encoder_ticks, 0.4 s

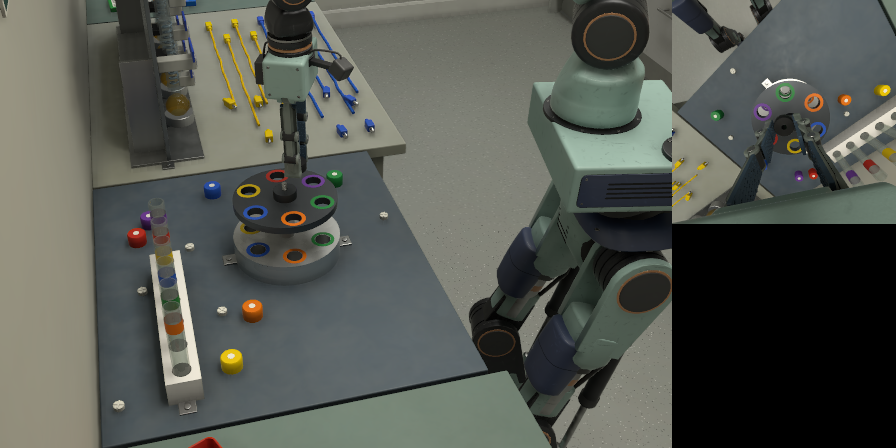R joints 17 30 28 107 -18 48 -147, 496 42 182, -1 0 -100, 22 98 0, 32. Torso joints 421. Camera 462 1125 853, -2 -80 -59, -100 3 -1
2240,2387,2365,3263,1842,2598,372,32,421

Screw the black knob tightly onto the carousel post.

2230,2417,2366,3227,1820,2599,349,0,421
